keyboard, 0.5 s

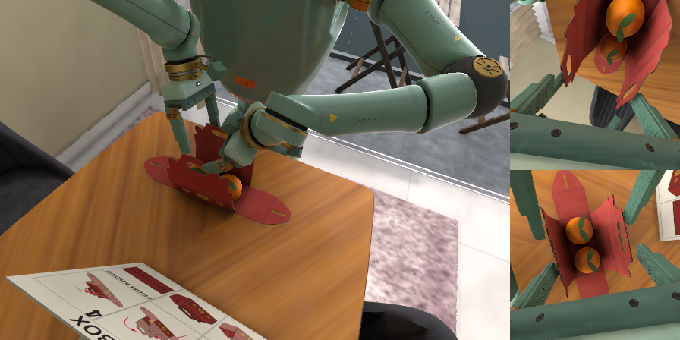R -85 470 482, 21 91 -35, -40 -25 -88, 110. L -38 466 451, -50 74 45, -41 25 -88, 108. Camera 1386, 5 77 64, 100 -6 0

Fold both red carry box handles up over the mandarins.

R> a4 f12 s9 i13 l6 L> d3 f14 w5 k12 j6 x1
